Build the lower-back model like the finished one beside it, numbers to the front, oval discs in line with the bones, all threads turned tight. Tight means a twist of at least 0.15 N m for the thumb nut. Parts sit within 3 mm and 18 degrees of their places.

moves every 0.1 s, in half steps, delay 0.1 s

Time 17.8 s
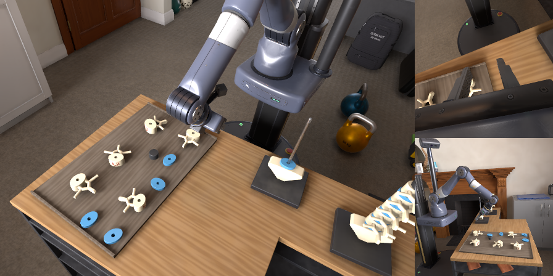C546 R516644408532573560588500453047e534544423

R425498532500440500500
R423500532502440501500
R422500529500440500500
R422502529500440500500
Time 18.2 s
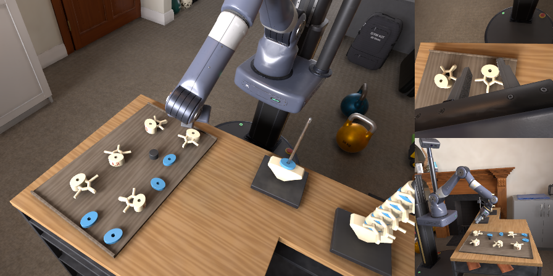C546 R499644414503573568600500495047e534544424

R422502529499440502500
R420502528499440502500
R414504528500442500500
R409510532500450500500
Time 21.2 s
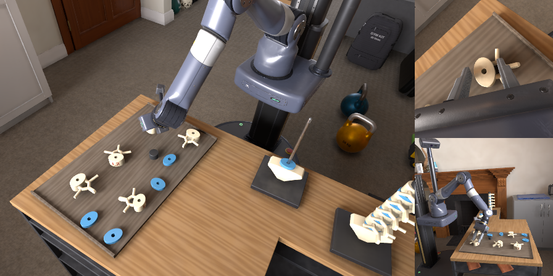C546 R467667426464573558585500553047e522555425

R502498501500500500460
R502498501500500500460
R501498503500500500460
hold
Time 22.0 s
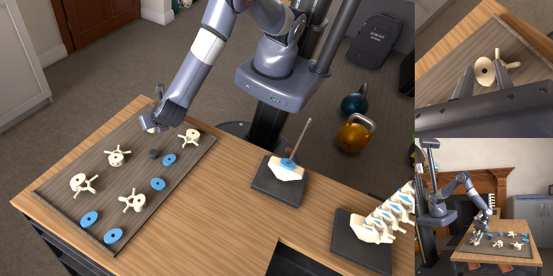C546 R468662425464573558585500553036e524549427

R549398489500532500500
R560406483500546500500
R567424481500554500500
R570438480500558500500
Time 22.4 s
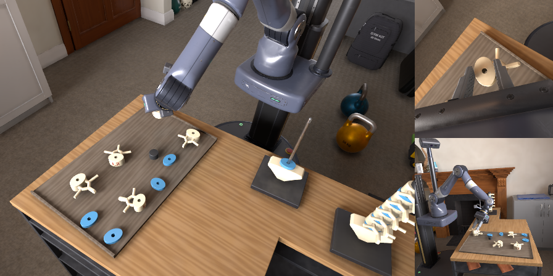C546 R478642422480573565596501529036e531540430

R572448479500558500500
R577452475501560498500
R578456476501560498500
R582458473500560500500
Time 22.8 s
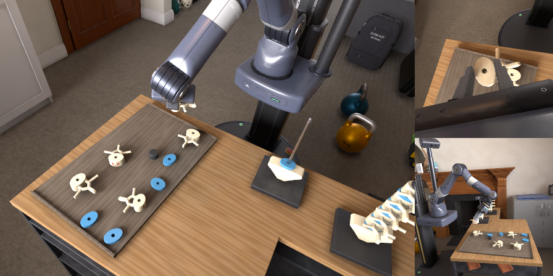C546 R494631417509573567599501486036e533538430

R580462472500560500500
R579464469501560498500
R582462468501560498500
R582464468500558500500
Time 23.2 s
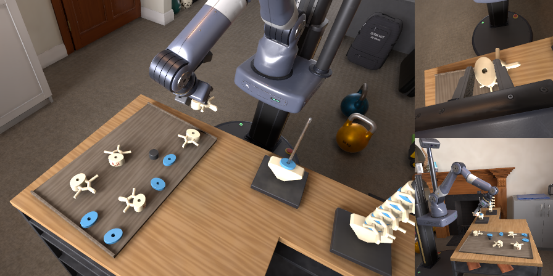C546 R511623410537573557584501445036e536534433

R583466466500560500500
R581468466498560499500
R580468463498560499500
R580468463501560498500
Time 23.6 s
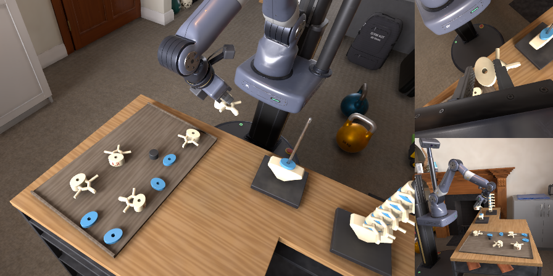C546 R529616403557574536553501415036e542527439

R578470462501560498500
R576470461498560499500
R576468461498560499500
R576470461500560500500
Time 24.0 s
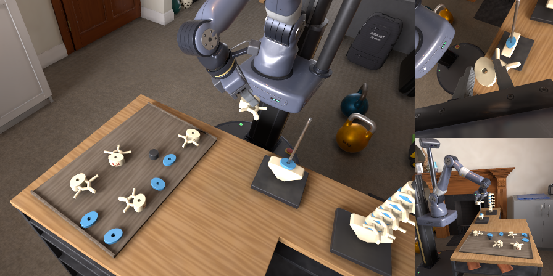C546 R546609394567574508512500401036e550519447

R577470459500560500500
R581468459500558500500
R591468457500554500500
R593474458498538499500
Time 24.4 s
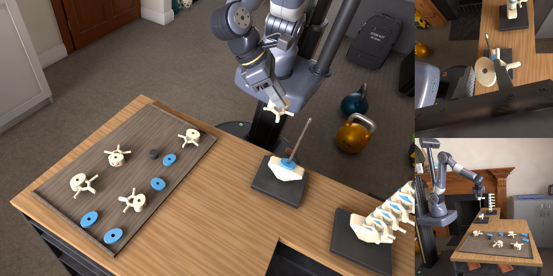C546 R563603385564574479470500405036e563511459

R581484464498522499500
R551498479
R518508493
R503508499
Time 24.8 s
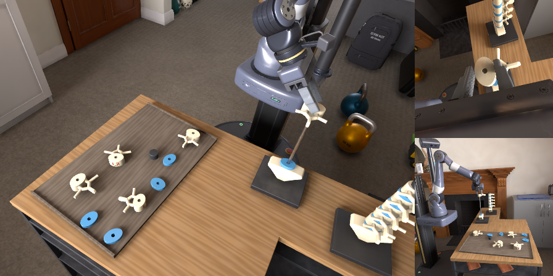C546 R578600379560574470457499410036e568510461

hold
hold
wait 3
R497500501
hold
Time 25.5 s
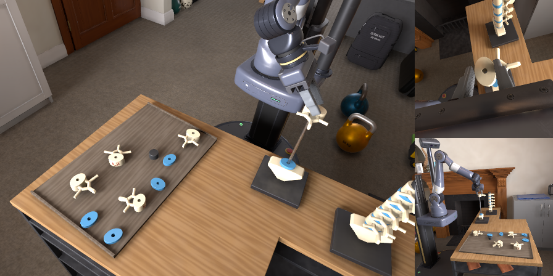C546 R578601379560574470457499410036e568510460

hold
hold
R501502503
R500504504
R498506504
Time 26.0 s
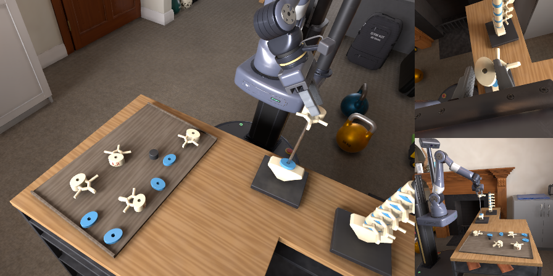C546 R578602379560574470457499410036e568510460

R499506502
R499510502
R499516502
R499526502
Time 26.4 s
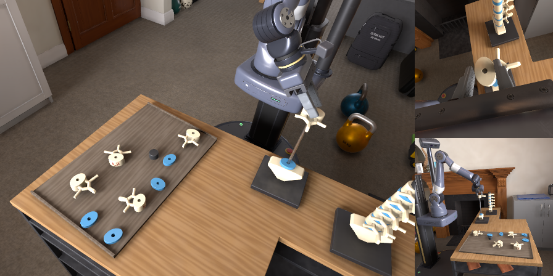C546 R578605379560574470457499410036e567511459

R499536502
R499554502
R499572502
R499586502
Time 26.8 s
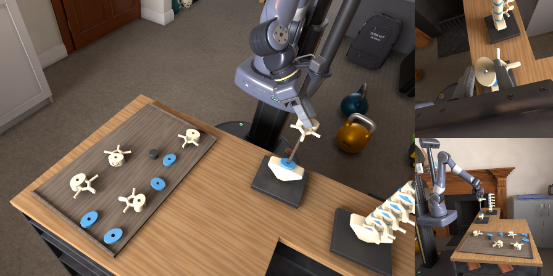C546 R578616379561574470457499410036e564513452

R499596502
R499598502
R501596503
R499576502500500500500
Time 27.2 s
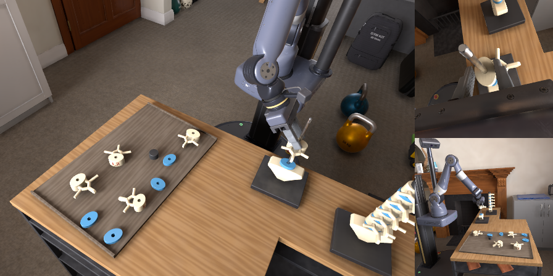C546 R578638379561574470457499410036e558522436

R498556504
R499536502
R499522502
R499510502
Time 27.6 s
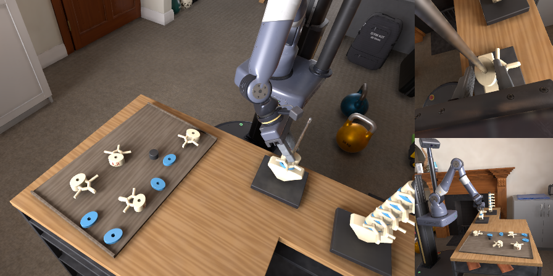C546 R578647379561573470457499410036e555528429

R499506502
R501504503
R501504503
hold
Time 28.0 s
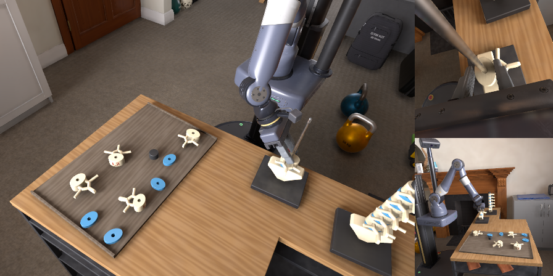C546 R578648379561573470457499410036e555529428

hold
R499500502500500500510
hold
hold
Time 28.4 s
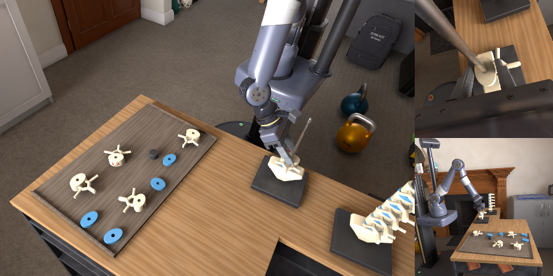C546 R578649379561573470457499410046e555529428

hold
R497496503
R481480509
R459466513
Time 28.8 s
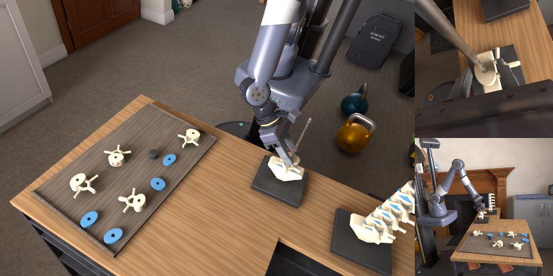C546 R576647379561573470457499410046e554528430

R426468509500502500503
R398480499
R380492491501504498500
R377504485500506500500
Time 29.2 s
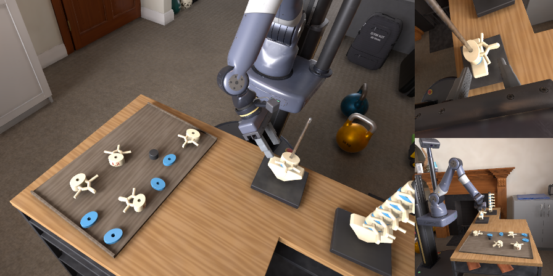C546 R556642379561573469455499411049e545528435

R375512482500506500500
R374514479500504500500
R376518478500506500500
R377520477499506502500
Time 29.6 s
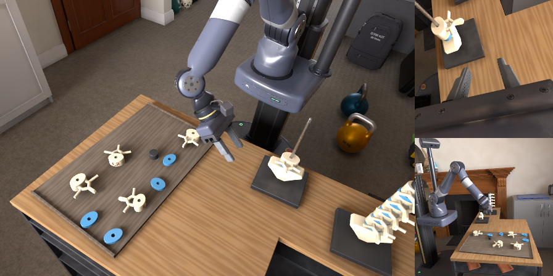C546 R528645375559573467451500413049e530538433

R379522477499506502500
R379522477500506500500
R379526477500506500500
R382530476499506502500
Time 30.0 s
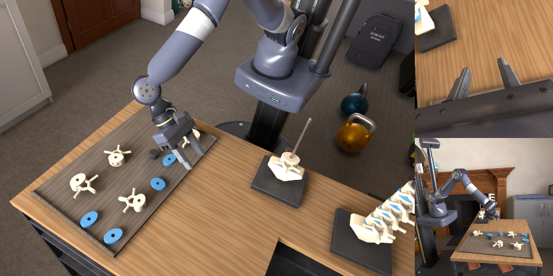C546 R501651370558573465448500415049e516553432

R393534479
R413534484
R452530490
R483522495
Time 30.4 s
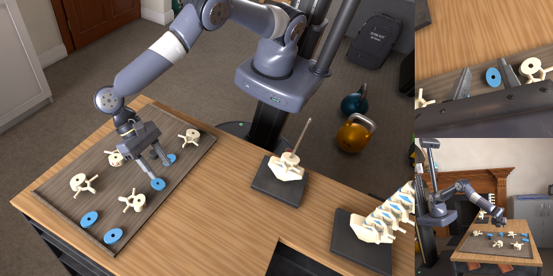C546 R482658367557574464447500415049e507572431

hold
R500502500
R502498501
hold
R502502501
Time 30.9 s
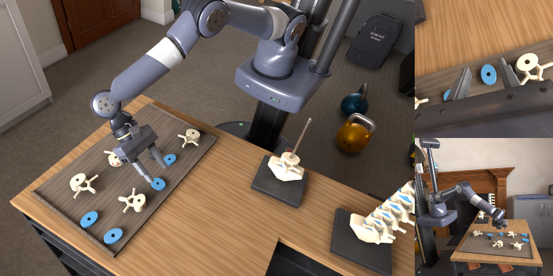C546 R482660367557574464446500416049e507573431

R502518501500502500500
R503536499
R502548501
R502548501
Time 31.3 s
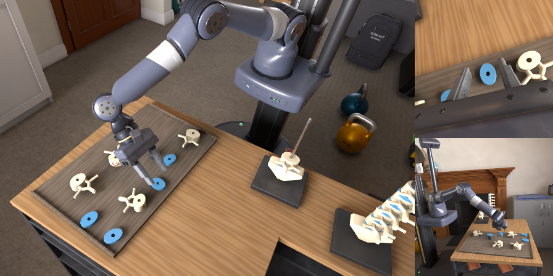C546 R482665366557574463446500416049e506578430

R500534500
R500518500
R501506503
hold
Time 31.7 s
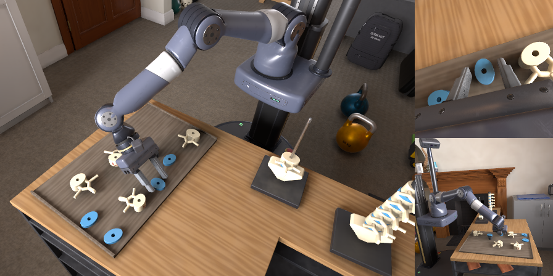C546 R482672366557574463446500416049e505582429

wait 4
R502498501
hold
hold
R502498501
hold
R502498501500500500460
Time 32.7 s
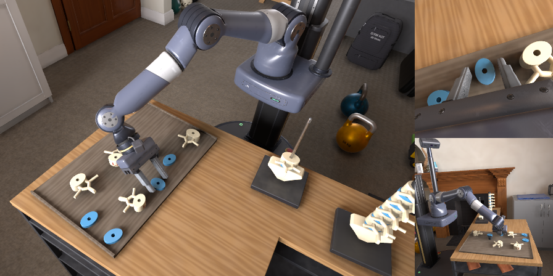C546 R482672366557574463446500416049e505581429

R502498501500500500460
R502498501500500500460
R499498502500500500465
hold
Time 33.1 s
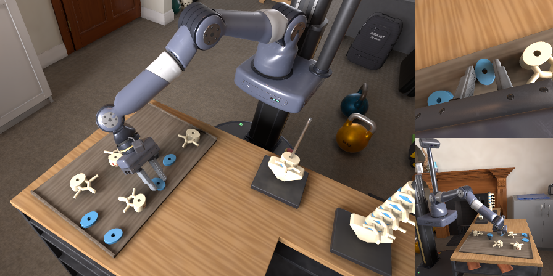C546 R482672366557574463446500416033e505581429

hold
R502494501
R504470502
R510440502497500501500
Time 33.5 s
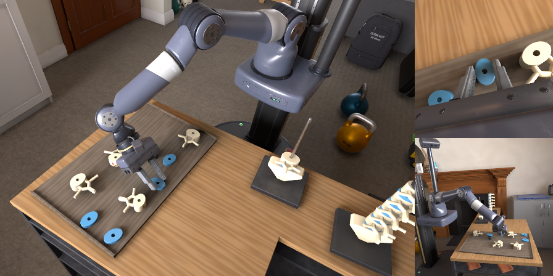C546 R482669366557574463446500416033e506579430

R533416506
R556404507500498500500
R574402511500496500500
R584406513501496498500
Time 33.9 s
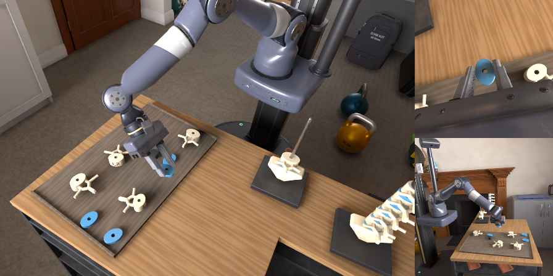C546 R493650368556574463447498415033e513557432

R590412513501494498500
R592416514
R594420515500496500500
R597422514500494500500
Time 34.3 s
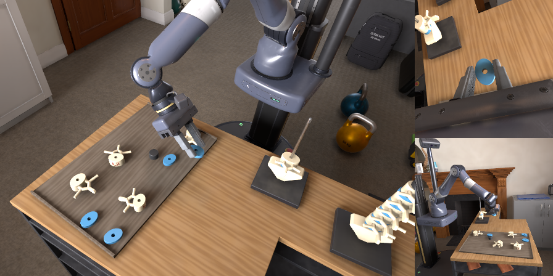C546 R513632370557574465449499414033e528537437

R603424515501494498500
R605428515501494498500
R606434516
R608440517500496500500
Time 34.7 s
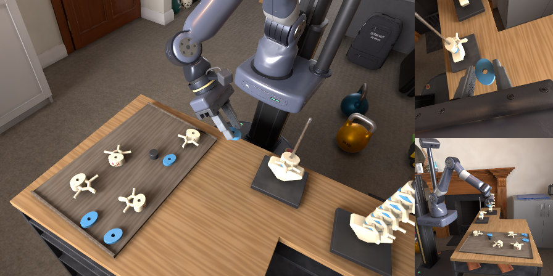C546 R536617373559574467452499412033e544523444

R611446516500494500500
R613452517499494497500
R617458517499496497500
R615464518500496500500
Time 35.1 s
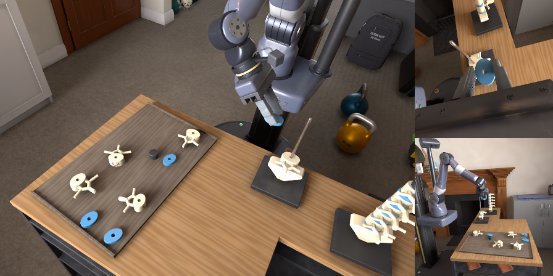C546 R560607376560574469455499411033e559514453

R600476516
R579492513
R545504507
R516512503
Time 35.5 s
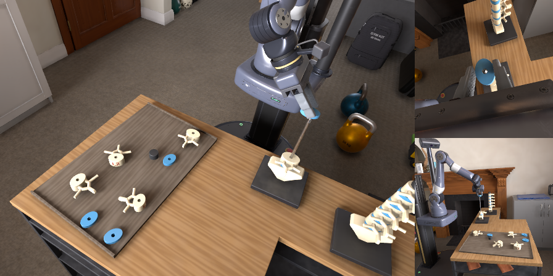C546 R578604379560574470456499410033e567511459

R502508501
hold
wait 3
R497500501
hold
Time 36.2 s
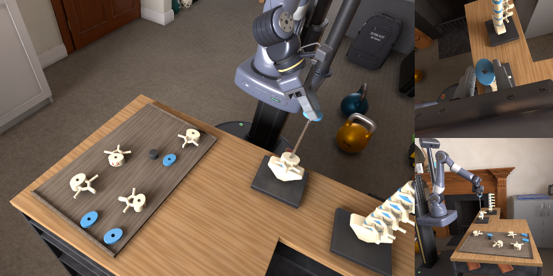C546 R578606379560574470456499410033e567511458

R497500501
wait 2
R499504502
R501510503
R501514503
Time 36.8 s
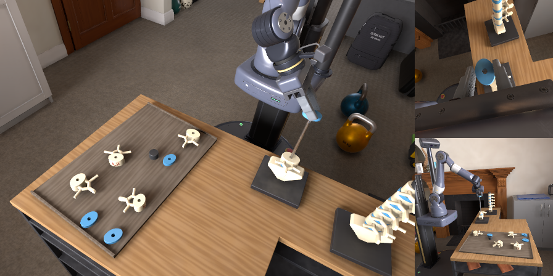C546 R578606379560574470456499410033e567511457

R499518502
R499526502
R499536502
R499554502
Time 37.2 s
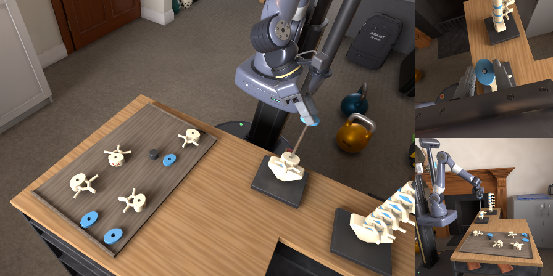C546 R578612379560574470456499410033e565512454

R499572502
R499586502
R499592502
R499588502
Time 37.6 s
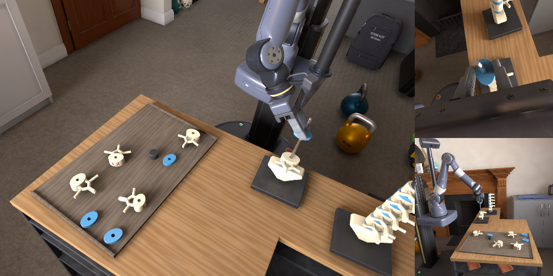C546 R578628379561573470457499410033e560519441

R499576502500500500500
R499554502
R499534502
R499520502
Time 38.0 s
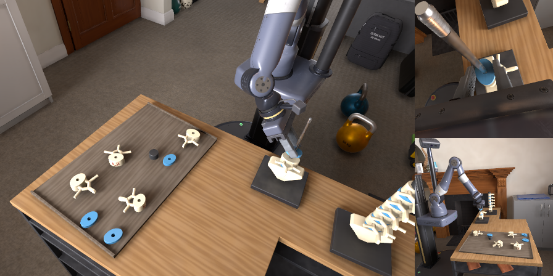C546 R578643379561573470457499410033e556526432

R499514502
R499508502
R499504502
hold
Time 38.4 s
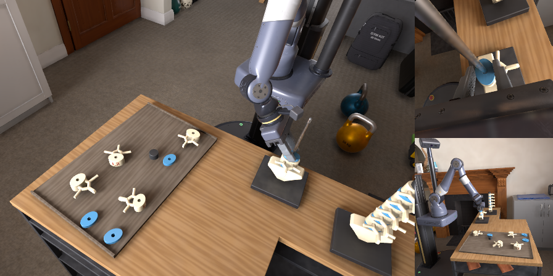C546 R578646379561573470457499410033e556527430

hold
hold
R499498502500500500515
hold
hold
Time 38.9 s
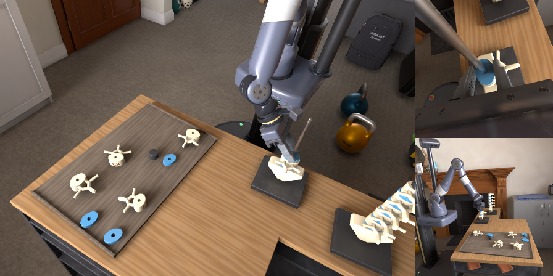C546 R578646379561573470457499410038e556527430

hold
hold
hold
R490490507
R474472515
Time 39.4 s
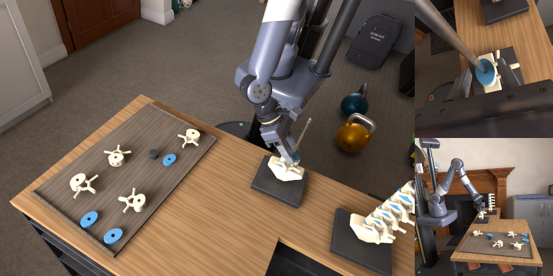C546 R578646379561573470457499410048e555527431

R446464529
R418470543500502500500
R401486552500502500497
R394498558500502500500
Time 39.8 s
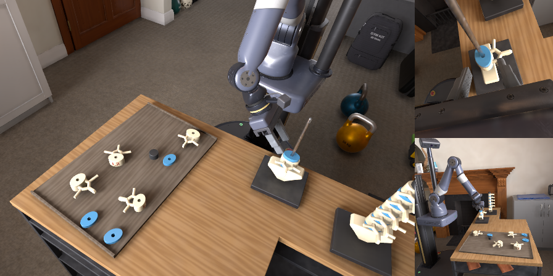C546 R564640386561573469456499410048e548523440

R392508557500504500500
R390514556
R390520556502502501500
R389522558502504501500
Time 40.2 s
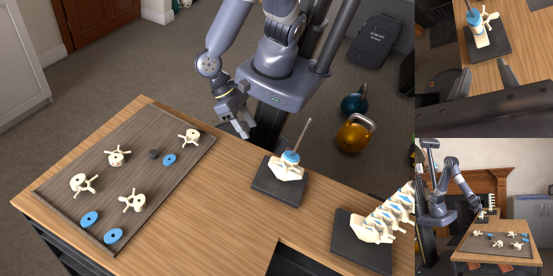C546 R540642398560573468454499411045e534527446

R394524556
R394528556500502500500
R401534551500502500500
R415538544501502503500
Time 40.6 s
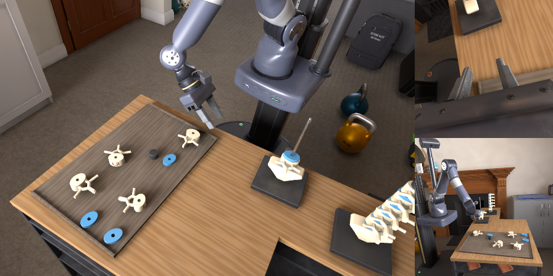C546 R517647410560573467452500413045e519534452

R440536533501502503500
R471528516
R494518504
R500508500
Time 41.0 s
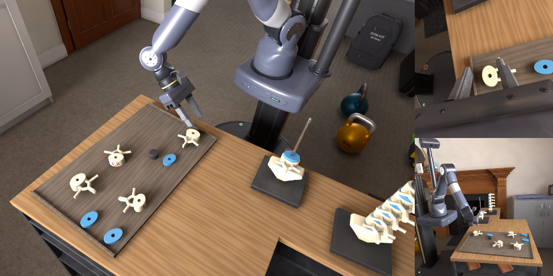C546 R506654416559574466451500413045e513540454

hold
hold
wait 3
R504498500
hold
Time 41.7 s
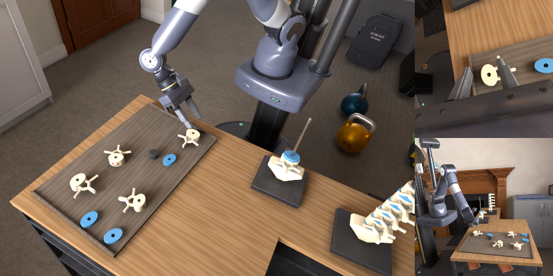C546 R506655416558574466451500413045e513540454

hold
hold
R499520502
R499540502
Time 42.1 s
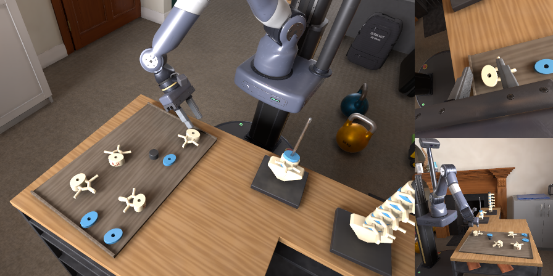C546 R506656416558574466451499413045e512541453

R500550500
R500548500
R502536501
R501522503
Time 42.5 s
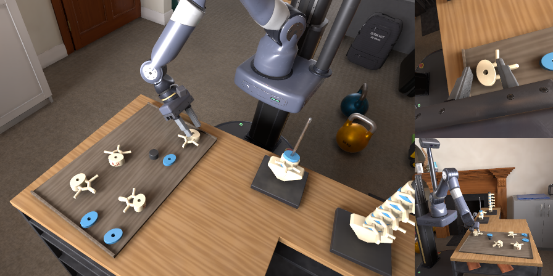C546 R506666416559574466451500413045e507548451

R499508502500500500500
hold
hold
hold
R502500501500500500460
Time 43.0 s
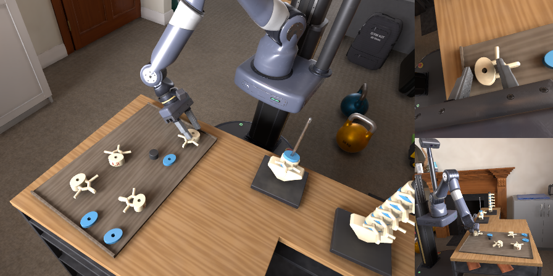C546 R506667416559574466451500413045e507549451

R502500501500500500460
R502498501500500500461
hold
R503482499
